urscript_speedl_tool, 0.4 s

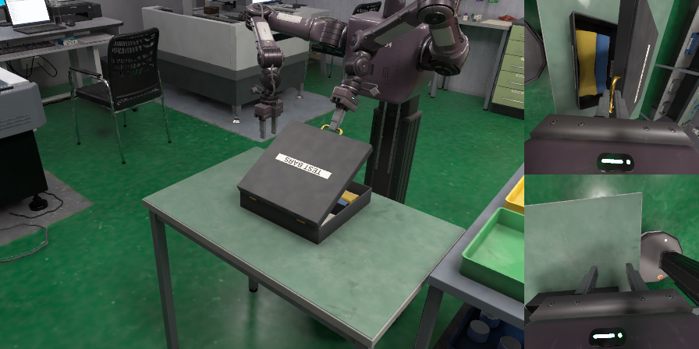R 31 667 1536, 0 100 0, 67 0 74, 52. L 241 558 1337, -35 85 -39, -55 -52 -65, 8. Base. Camera 797, 1 48 88, 100 -1 0

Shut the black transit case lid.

speedl(in_tool([0.000, 0.000, 0.000, 0.00, 0.00, 0.00]), a=5) # right
rq_move(135) # right
speedl(in_tool([0.002, -0.088, 0.053, -0.03, -0.01, 0.00]), a=5) # left
rq_move(243) # left
set_base([0.000, 0.000, 0.000])
